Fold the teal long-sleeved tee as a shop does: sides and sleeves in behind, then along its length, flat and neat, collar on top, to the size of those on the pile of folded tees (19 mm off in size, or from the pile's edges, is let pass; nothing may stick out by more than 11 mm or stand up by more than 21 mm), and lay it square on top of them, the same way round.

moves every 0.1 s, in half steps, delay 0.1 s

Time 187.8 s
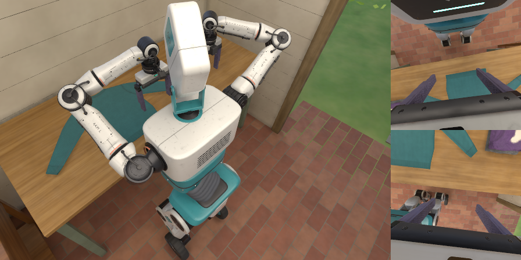C552 R517687484500600500571500570128e591636476 L461686433500600500429500430128e405638388

B500500520
B500500513
R502500500
hold
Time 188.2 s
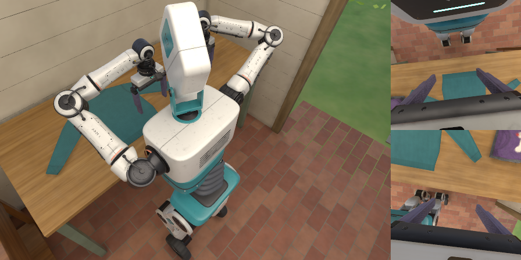C552 R511687484500600500567500574128e584636482 L458686430500600500433500426128e405638381

hold
hold
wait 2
R500500502500502500500
R501500506498504502500
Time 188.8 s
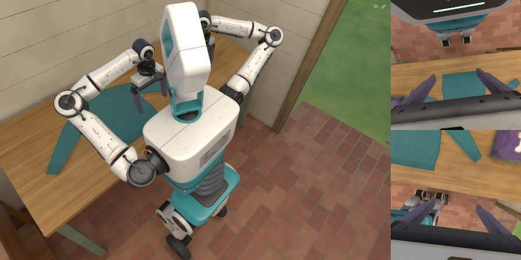C552 R511687484500600500568500574128e584637482 L458686430500600500433500426128e405638381

R502498512499506504500e510510498
R505498517497510507500e514512496
R505500521497512507500e516516497
R506502525495514509500e516520497
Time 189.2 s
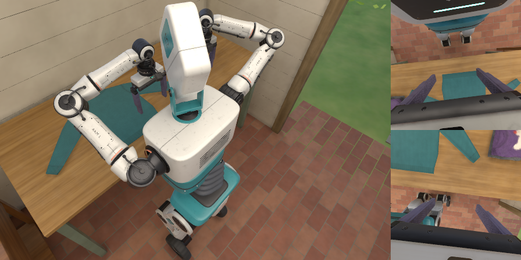C552 R512687488495600498572505569128e587640481 L458686430500600500433500426128e405638381

R507502529493516509500e520524497
R507504533494518511500e518530499
R508506537494520511500e518536501
R508510539492522511500e516538501
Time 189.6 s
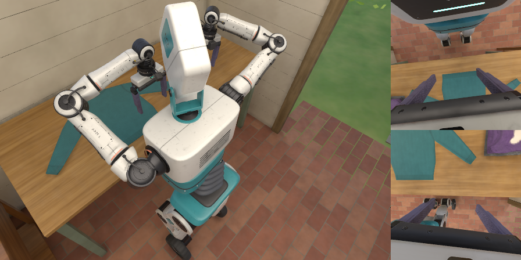C552 R513688494487599494579514559128e590645481 L458686430500600500433500426128e405638381

R506516539490522512500e513542504
R504520540488520512500e511548506
R500524538488518512500e504546510
R496528539487518510500e498544512
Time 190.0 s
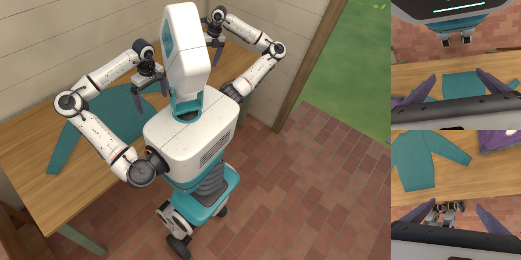C552 R515692504475596487586528542128e594657483 L458686430500600500433500426128e405638381

R492534538485516508500e494546515
R485538535485514506500e485546521
R477538532487512506500e478544526
R472540529488510504500e472544525
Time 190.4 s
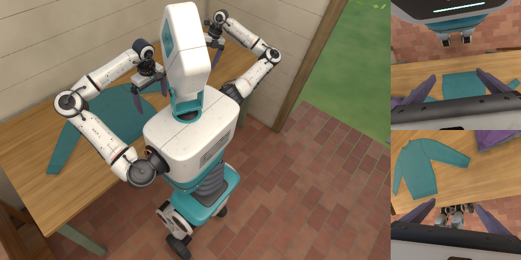C552 R511700512467592479588538529128e590668487 L458686430500600500433500426128e405638381

R466540528490508500500e466534528 Le500498498
R462538526491506497500e460524531
R454536528493506495500e451520534
R453534526495504493500e450510530
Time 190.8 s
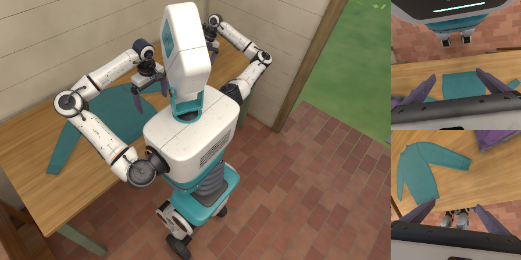C552 R504707517467591474589539522128e584673491 L458686430500600500433500426128e405638381

R459528523498502490500e452500528
R461520522502502489500e452492526
R463514524504502489500e453486522 Le500504500
R468510525506502487500e455480519
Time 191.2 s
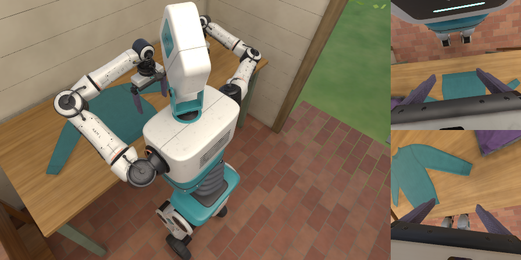C552 R495713522473593474593532520128e573674498 L458686430500600500433500426128e405638381

R474504528510502484500e454474516 Le500498500
R478500530512502486500e458470513
R483492531514504486500e465468508
R489488532514504486500e468466505
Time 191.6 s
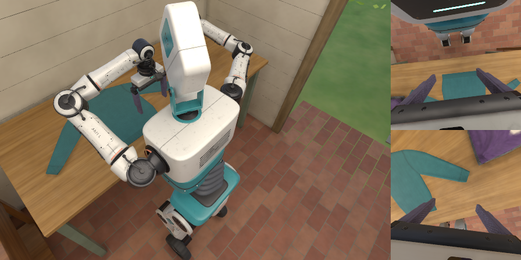C552 R489713530485597482596518520128e560666502 L458686430500600500433500426128e405638381

R493484534514504488500e468466505
R497482531514504488500e472464502
R501482528515506490500e478470502
R502480526513506492500e486472498
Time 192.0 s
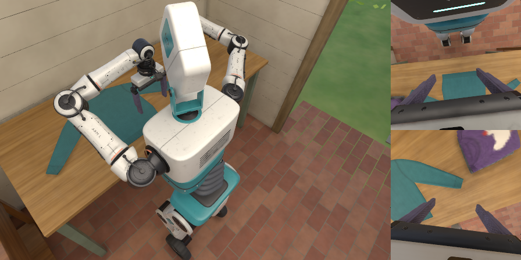C552 R489709537495600492598507518128e554659503 L458686430500600500433500426128e405638381

R502482524511504492500e486476498
R503484520509502492500e488482498
R502490514505502495500e491486497
R501492508504502497500
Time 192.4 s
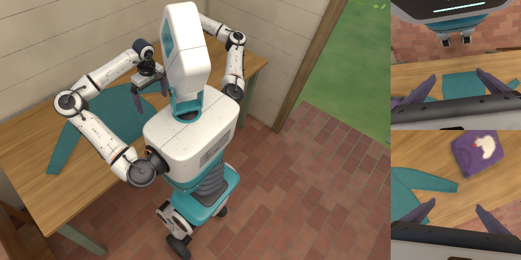C552 R489706541499600499599501516128e552655503 L458686430500600500433500426128e405638381

hold
hold
hold
R498514502500500500493
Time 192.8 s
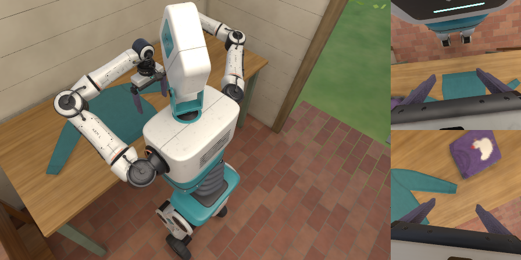C552 R489705541500600500599500515128e551654502 L458686430500600500433500426128e405638381

R495528505500500500477
R489548508500502500500
R485564510500502500460
R485570510
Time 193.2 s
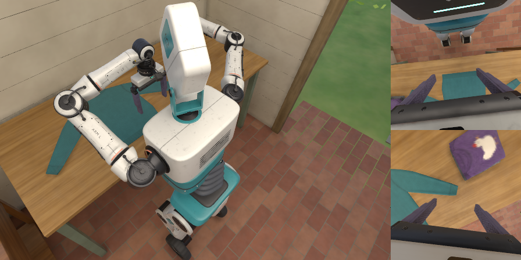C552 R487715543500600499599500514098e550658503 L458686430500600500433500426128e405638381

R487572508502502502473
R489572508
R491570508500502500484
R493570505500502500500
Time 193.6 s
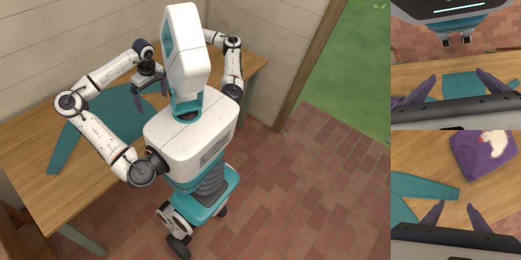C552 R485729544500600500599500513061e549662504 L458686430500600500433500426128e405638381

R494572503500502502490
R496572503e492520503
R498572502
R498570500
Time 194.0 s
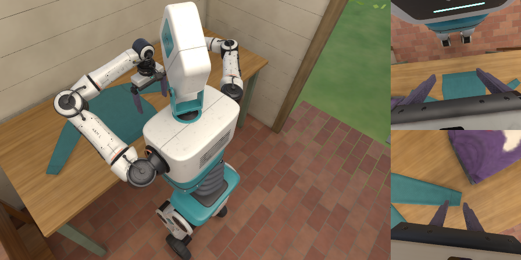C552 R484747545500600500599500512045e546668505 L458686430500600500433500426128e405638381

R500568500
R500552500
R500534500
R500516500
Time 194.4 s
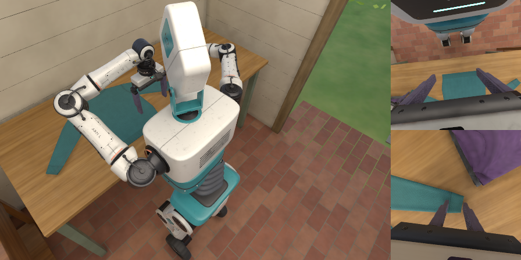C552 R484759545500600500599500512045e545673505 L458686430500600500433500426128e405638381

R500506500
hold
hold
R496506499
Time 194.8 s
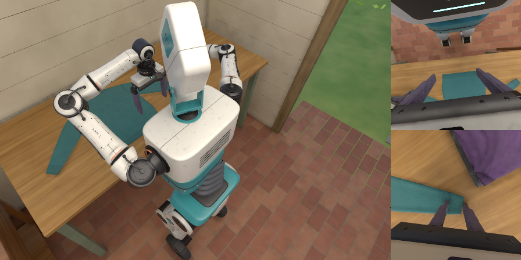C552 R484760545500600500599500512045e544673505 L458686430500600500433500426128e405638381

R494510499
R496508501
hold
R500502500500502500500
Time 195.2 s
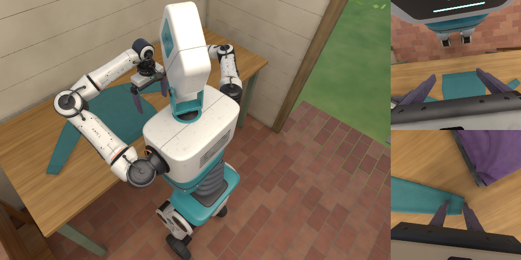C552 R483761545500600500599500512045e543674505 L458686430500600500433500426128e405638381

hold
hold
R500506500
hold
R500506500
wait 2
R498508500500500500494
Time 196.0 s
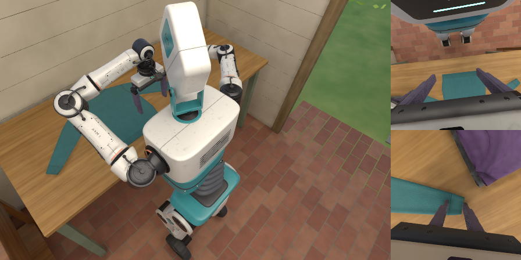C552 R483761545500600500599500511045e543674505 L458686430500600500433500426128e405638381

R498506500500500500490
R498506498
R496508499500500500490
R496506501500500500492
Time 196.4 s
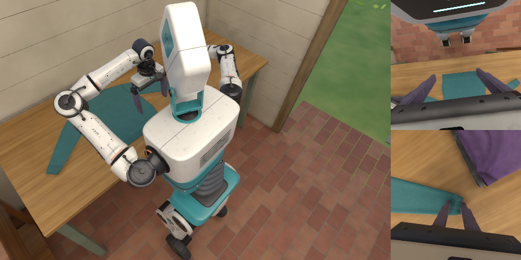C552 R482761545500600501599500511035e543674505 L458686430500600500433500426128e405638381

R498506500498500500490
R498506498498500500495
R498506498500500500490
R496506499
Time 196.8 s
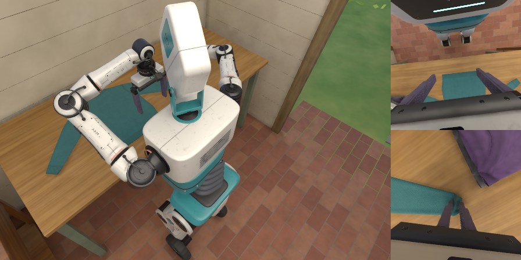C552 R482761545500600500599500511015e542674505 L458686430500600500433500426128e405638381

R496506499500500500495
hold
R498506498500498500496
R496508499
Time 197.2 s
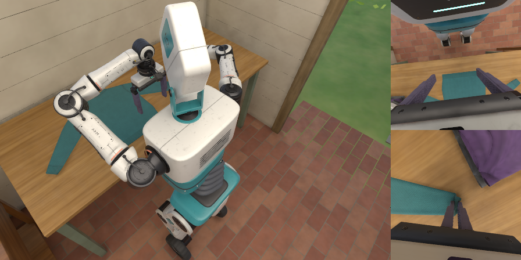C552 R481761545500600501599500512005e541674505 L458686430500600500433500426128e405638381

R496506499500500500495
R496506499
hold
R498506500
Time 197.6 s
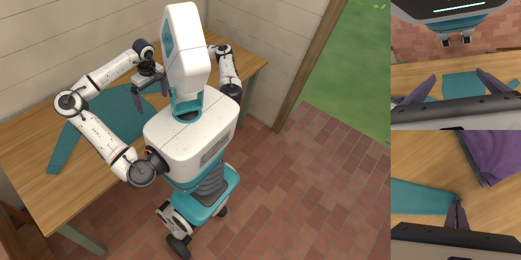C552 R480761545500600501599500512003e541674505 L458686430500600500433500426128e405638381

hold
hold
hold
R500504498 L492500499
R498498498500498502500 L483502497500498500497e493492483
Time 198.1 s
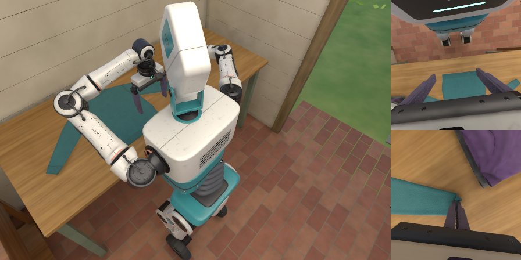C552 R480761545500600501599500512003e541674505 L458686430500600500433500426128e404638381

R497490496501496504500 L470502491500494500500e486482466
R497478496501496506500 L455500485500492500493e481482455
R495470493501494506500 L440502479500492500500e472496450
R492466491503494506500 L427504477500490500490e465510449
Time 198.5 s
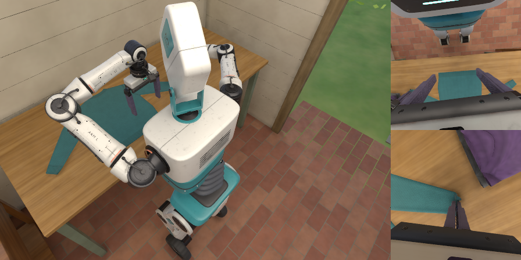C552 R479757544496600502599504515003e544673505 L448687427500600500437500422121e400636372

R488464490503492508500 L423506476500488500500
R490464487501492508500 L423506474500488500495
R490464485503492508500 L423506474498490500500e478502441
R487464484505490507500 L423508474498488502495e484494440
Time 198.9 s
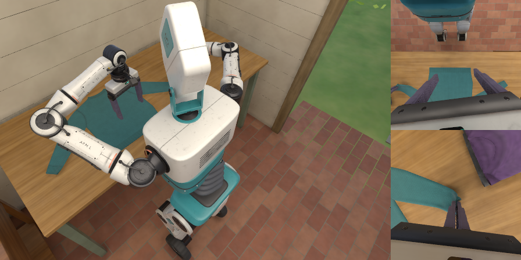C552 R477750541491600503598508520003e548670505 L433688422501600500443501418112e394639362

R485464480505488507500 L423508476500488502500e483506446
R482462479505486507500 L423510476500488500495e482516450
R480464477505486507500 L421512476500488500500
R480464475505486507500 L423512474500488502495
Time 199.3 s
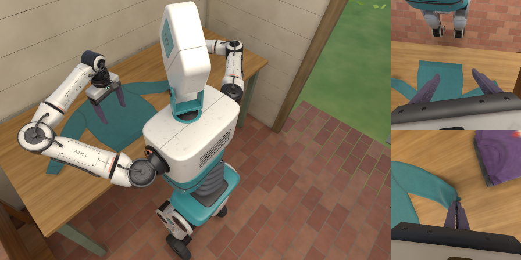C552 R473741536484598508594513531003e553667504 L414690416501600500452501412102e389641347

R479466473505486507500 L423514474498486502500
R477468471505486507500 L423514476498486500495
R477470469505486505500 L425516476500488500500
R477472469505486505500 L425516472500488502495
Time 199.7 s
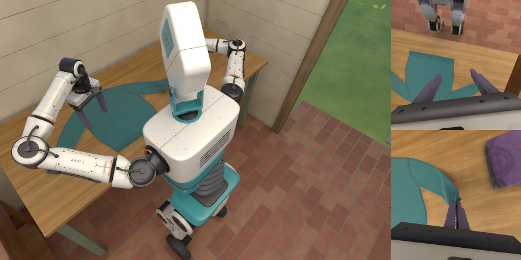C552 R468734530478597510590516541003e555666503 L396693411501600500461500408092e386646339

R477476467505486505500e500484498 L427518471500488502500
R477480467507484503500e498486498 L427518473500488502494e497514470
R477480467510480500500 L425518474500486502500e498508476
R474482466512480500500 L427518471500486502495e498510476
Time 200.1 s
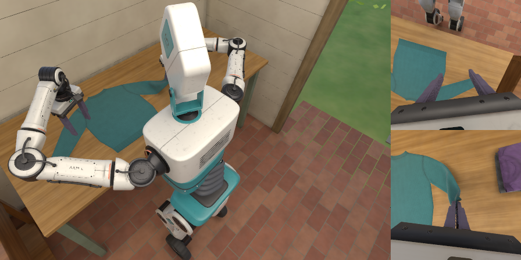C552 R463729523475596513584515553003e554663503 L380697404500600500470500405081e385650332

R474482464512480500500 L428522469500486500500e498514478
R474482464510480498500 L428524471500488500494
R472484462510480498500 L428526471498488502500
R469486460512480500500 L428526471498486502495
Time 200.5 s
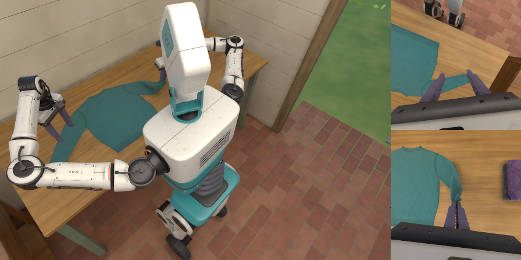C552 R458725516473595517576510564003e551662504 L366702398501600500478500402070e385653329

R471488460512480500500 L428526469500486502500
R471490460510480498500 L432526470500488502496
R474492464510482498500 L443524475500490502500
R479494471508486499500 L454520481500492502500
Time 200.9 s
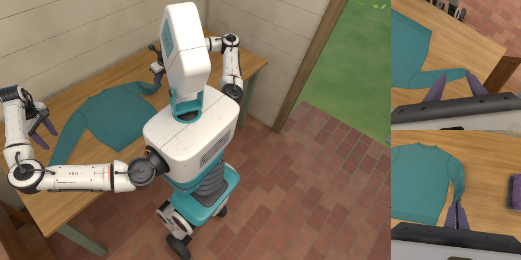C552 R450722506471593522564502577003e544659504 L349708391500600500489500401061e385656327

R487496480504490501500 L468512487500494502500
R492500487502494502500 L483508493500496500500
R495502495 L493504497
L498500498
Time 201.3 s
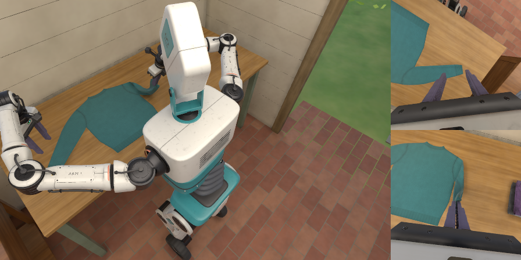C552 R448722503469592523561501580003e542659504 L344710389501600500492500400061e384657327

R500500500
hold
hold
hold
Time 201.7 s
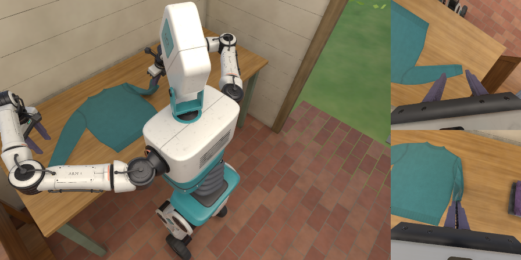C552 R448722503470593522561501580003e542659504 L344710389500600500492500400061e384657327

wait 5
R497500494502496498500
R492502489503494495500
R484504478507490491500
R477506469508484489500
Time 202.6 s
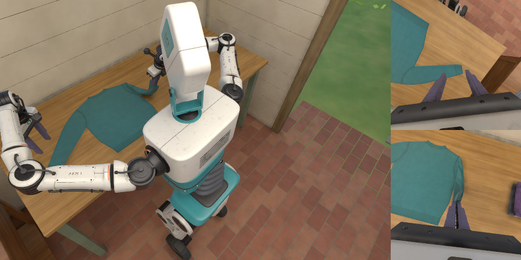C552 R447722501471593523558498581003e538658504 L344710389500600500492500400061e384657327

R474510464510482486500e442482491
R472514462510480484500
R471516460510478484500
R471518460510478484500
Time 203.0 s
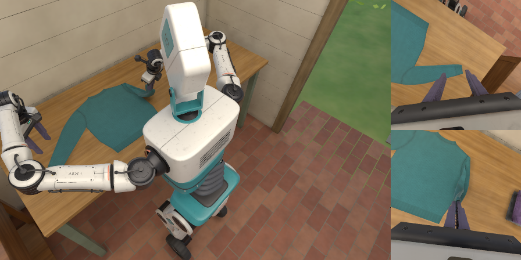C552 R441725493478594526545486588003e524655501 L344710389500600500492500400061e384657327

R472520462510480486500
R474522462510480486500
R474524464510480486500
R474524464512480486500
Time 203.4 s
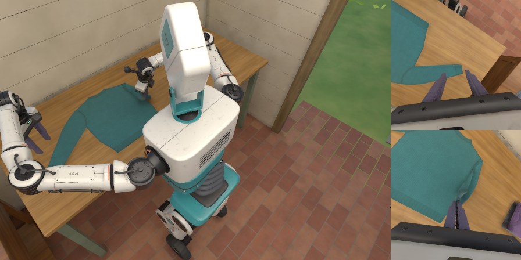C552 R435730485485594530528475592003e510655497 L344710389500600500492500400061e384657327

R474528464514480488500
R474532464516480489500
R476536465516480489500
R474540466515480490500
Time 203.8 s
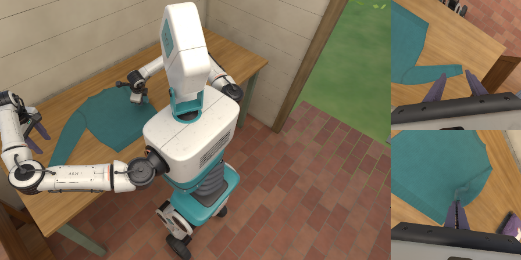C552 R430735478488592538513464592003e499656491 L344710389500600500492500400061e384657327

R476544465515480490500
R478546467517480491500
R479546469517484493500
R479548473515488494500
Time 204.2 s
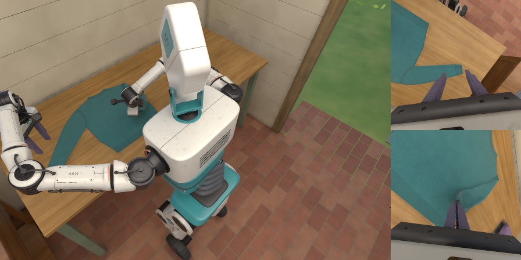C552 R424746469490587548495451587003e484662480 L344710389500600500492500400061e384657327

R484546476511490494500
R487544480510492496500
R492534487508496497500
R495520493506498499500
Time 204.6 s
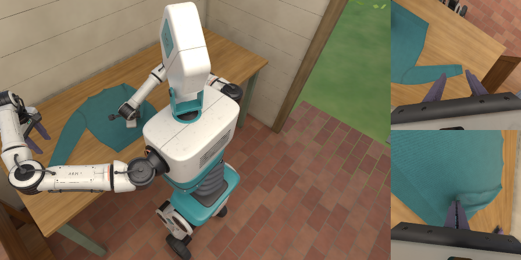C552 R420756464490583555487444582003e477668472 L344710389500600500492500400061e384657327

R497508496
hold
R500500500
hold
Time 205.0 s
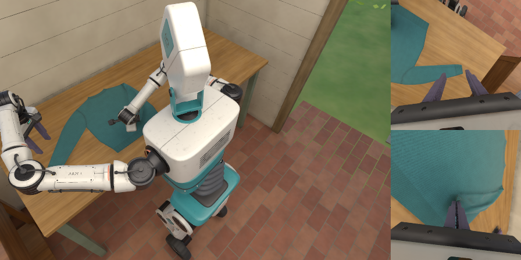C552 R420758464490582557487442581003e477669471 L344710389500600500492500400061e384657327

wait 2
R497500496
R493500493500500498511
R493498493
R495496493500500500521
R499494494
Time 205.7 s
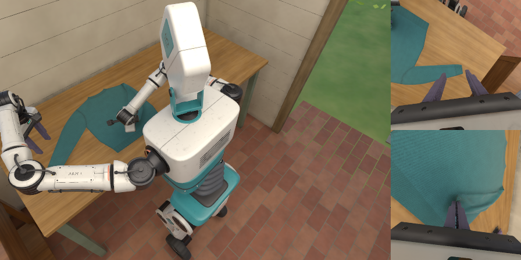C552 R419758463490582557486443581003e476669469 L344710389500600500492500400061e384657327

R501494494500500500529
R501494492
R502494489500500500504
R503494483
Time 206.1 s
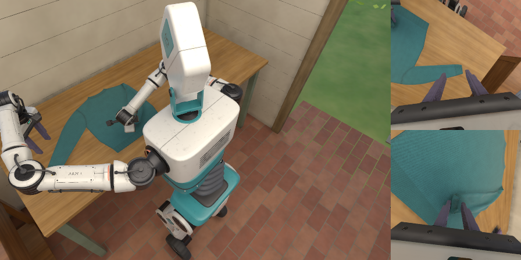C552 R419756461490582557487443581036e475669469 L344710389500600500492500400061e384657327

R503494479500500500504
R504490475
R505482471500498500505
R506468465
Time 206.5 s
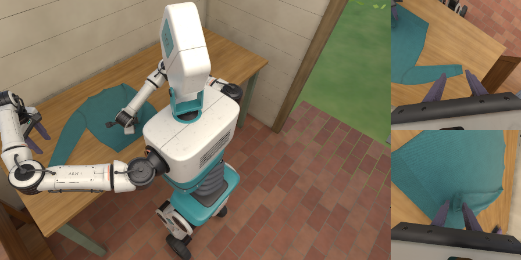C552 R420754456490582557486443581045e474667466 L344710389500600500492500400061e384657327

R508460464500502500500
R509468478498504498500
R513480494494508499500
R523480504488514500500
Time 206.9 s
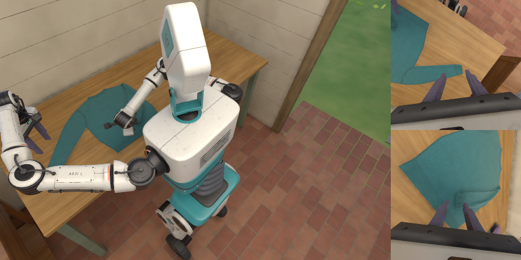C552 R421747450491583556488444582045e474664466 L344710389500600500492500400061e384657327

R531474505482520499500
R536470508478524500500
R538470510478526500500
R541472514480526499500
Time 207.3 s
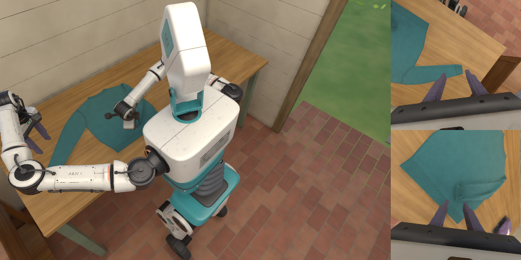C552 R427742451498589546499454589045e479661473 L344710389500600500492500400061e384657327

R541474516480526499500
R539476518480526503500
R540476522483528505500
R541478526485530505500
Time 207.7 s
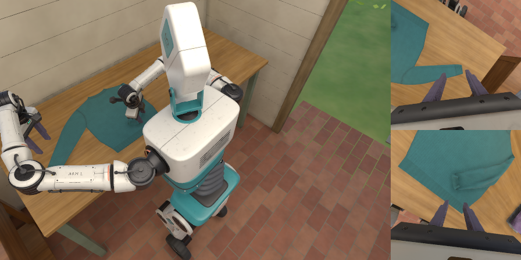C552 R437735455504596529521471593045e492659486 L344710389500600500492500400061e384657327

R543478526485530506500
R543480528485528506500
R544480533485528506500
R546480535485528505500
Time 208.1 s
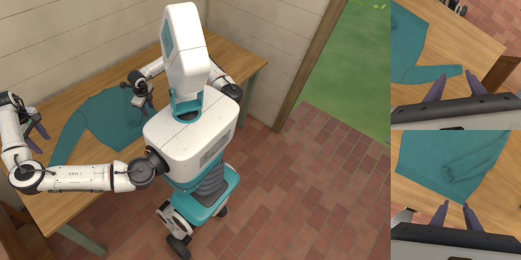C552 R447731461504599516542484589045e507659496 L344710389500600500492500400061e384657327

R546482537485528505500
R545484537487528506500
R542488536486526504500
R531492529490518504500
